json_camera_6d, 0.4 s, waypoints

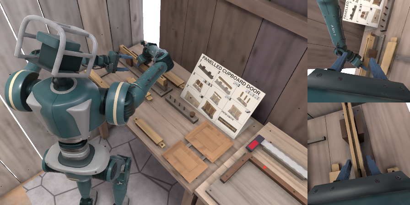R -81 -259 1663, -33 29 90, 76 -49 43, 45. L -143 -219 1412, 84 -1 55, -32 80 51, 67. Base. Camera 1170, 1 -66 -75
{"right": {"position": [-0.081, -0.259, 1.663], "rotation": [-0.561, -0.825, 0.061, 0.761, -0.486, 0.430], "gripper": 0.045}, "left": {"position": [-0.143, -0.219, 1.412], "rotation": [0.441, 0.601, -0.667, -0.323, 0.799, 0.507], "gripper": 0.067}, "base": [0.000, 0.000, 0.000]}

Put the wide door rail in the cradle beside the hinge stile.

{"right": {"position": [-0.082, -0.257, 1.663], "rotation": [-0.566, -0.822, 0.066, 0.761, -0.490, 0.425], "gripper": 0.049}, "left": {"position": [-0.143, -0.219, 1.412], "rotation": [0.441, 0.601, -0.667, -0.323, 0.799, 0.507], "gripper": 0.067}, "base": [0.000, 0.000, 0.000]}
